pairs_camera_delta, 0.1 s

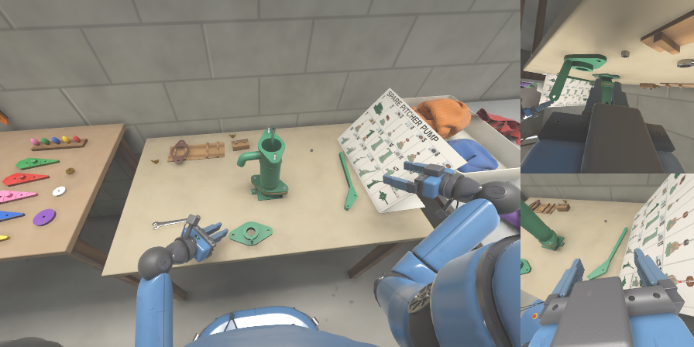R 437 -3 668, -46 -26 85, 85 -41 33, 94. L -129 185 689, 53 -13 84, -74 -55 39, 21. Base. Camera 716, 0 -63 -78

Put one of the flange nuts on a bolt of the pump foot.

R: position x=+0 y=+0 z=+0 | L: position x=-29 y=+13 z=+1 rotation rx=+3.0 ry=-0.6 rz=-7.9 | base forward=+0 left=+0 turn_left=+0.0
